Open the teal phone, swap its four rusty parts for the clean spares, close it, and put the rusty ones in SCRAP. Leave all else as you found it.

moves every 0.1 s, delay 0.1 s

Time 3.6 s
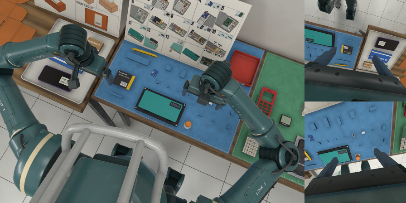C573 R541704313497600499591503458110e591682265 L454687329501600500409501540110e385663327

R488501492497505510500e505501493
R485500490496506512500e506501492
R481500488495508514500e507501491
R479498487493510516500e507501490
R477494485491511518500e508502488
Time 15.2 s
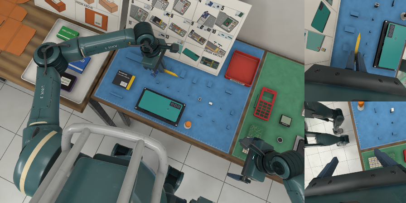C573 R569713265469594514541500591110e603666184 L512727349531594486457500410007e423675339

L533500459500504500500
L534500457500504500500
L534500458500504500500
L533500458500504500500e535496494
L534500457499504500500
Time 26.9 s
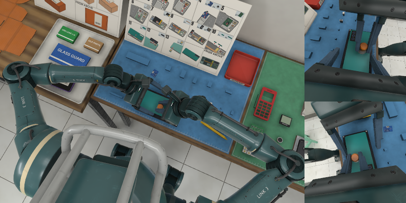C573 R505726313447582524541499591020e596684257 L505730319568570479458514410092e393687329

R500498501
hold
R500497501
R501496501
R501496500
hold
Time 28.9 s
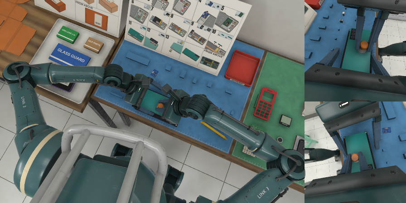C573 R506724314448582524541500591020e596683257 L505730319568570479458514410092e393687329

hold
R510498497 L502501508504498499516
R522495491 L502500506
R534494486 L501499503
R541494484e520492460 L499499498
R541496492e515491466 L499499498
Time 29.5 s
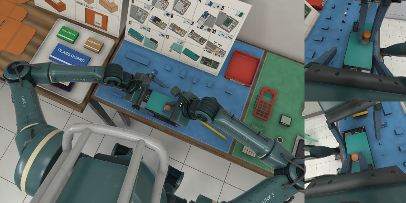C573 R514722310447582524541500591020e601682249 L506730321569570481459516410108e393687329

R537497506
R530499525
R524500540
R521500547
R521500547
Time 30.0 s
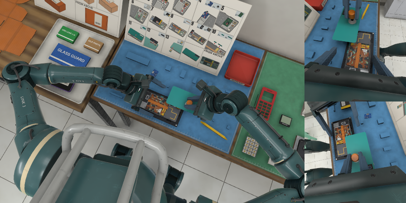C573 R533721318447581524541500591020e604680243 L505730320569570482460517410108e393686329

R520500545e486498530
R518502541
R513509529500501499500
R508517518
R504519508
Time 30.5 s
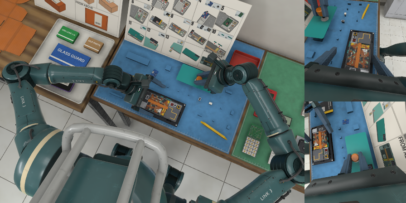C573 R543722341447581524541500591020e597681257 L505730320569570482460517410108e393686329

R501515502
R500510500
R500507500
R500506500
R500509500
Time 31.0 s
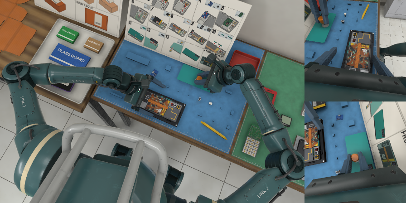C573 R544728343447581524542500591020e595684258 L505730320569570482460517410108e393686329

R500511500
R500513500499500499500
R500513500497500494500
R499512501494500489500
R498512501493500486500
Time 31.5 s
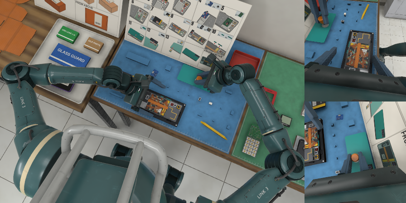C573 R544728343449583524541499591020e595684258 L505730320569570482460517410108e393686329

R498511501493500486500
R498511501493500488500e489489516
R497510501494500489500e489490515
R497509501496500493500e492495510
R498510501
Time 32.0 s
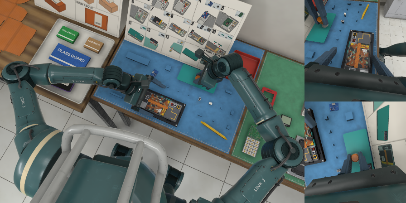C573 R543729343469594514541500591020e590677266 L505730320569570482460517410108e393686329

L500500501
hold
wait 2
L500501502
hold
hold
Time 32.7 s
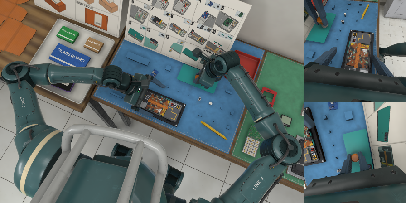C573 R543729344471595513541500591020e589676267 L505730320569570482460517410108e393686329

L501501501
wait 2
R499498499 L498502499496500502478
R498486498 L497504497493500503500
R493477492501500502500 L497504496492500504500
R487477483502500504500 L496503496492500504500
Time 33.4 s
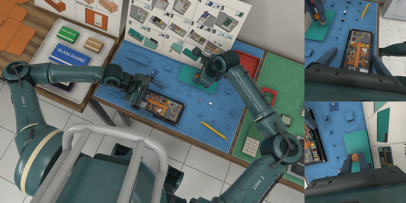C573 R542726343471595513541500591020e589675268 L505731320568571479459511409099e393687329

R479486472503500506500 L497503497493500503500
R472495464504500509500e518505475 L498502498495500501500
R469499459504500510500e517506474
R469499459504499510500e515508474 L500501500
R471499462504499509500e512508477 L500501500
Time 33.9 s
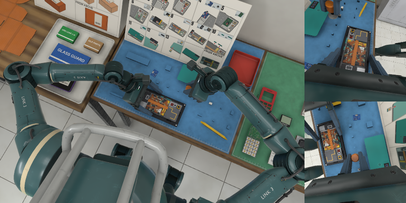C573 R532720329461590518542499591020e598675256 L503732318565571471459500409086e393687329

R473500465503500508500e509507481
R479503472502500507500
R484505479502500505500
R492508489501500503500
R497510497
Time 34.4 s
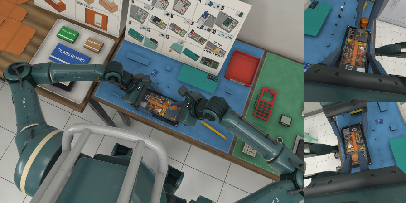C573 R517721309448582524542500591020e603679246 L503732318565571471459500409086e393687329

R500507500
R500503500
hold
R500501500
hold
hold
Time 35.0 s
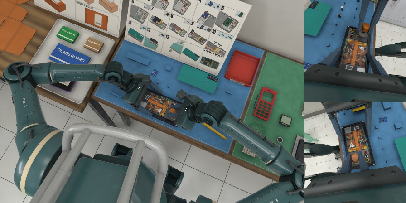C573 R517724309447581524541500591020e603681246 L503732318565571471459500409086e393687329

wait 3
R500499500 L500500499
R500499499
hold
R500500500
hold
L500500500500500501478
R500503500499500499500
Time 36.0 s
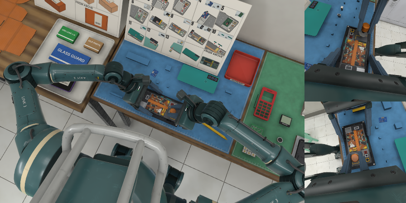C573 R517724308447581524541500591020e603681246 L503732318565571471459500409086e393687329

R500506500499499498500
R500507500499499498500
R499507500499500498500
R499506500499500498500 L500502500
R500505500499500498500 L500503500
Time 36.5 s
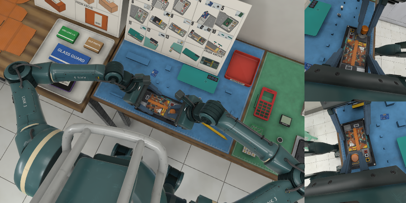C573 R517726308449583522541500591020e602681247 L503732318564571471459500409074e394687329

L500505500
R501503500500500499500 L500507500
R501502500 L500508500
R501500500 L500510500
R501499500
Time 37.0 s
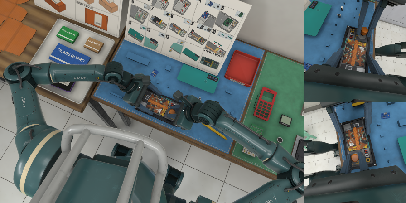C573 R516727308451584522541499591020e601681248 L503732318565570471459500409074e393688329

R501498500 L500510500500500501500
hold
R501497500
R501498501
R501498501
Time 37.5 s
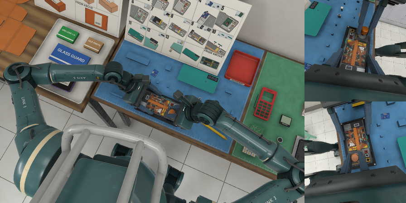C573 R516726308451585522541500591020e601681248 L503732318565570471459500409074e393688328

hold
R500499501
R500498501
hold
hold
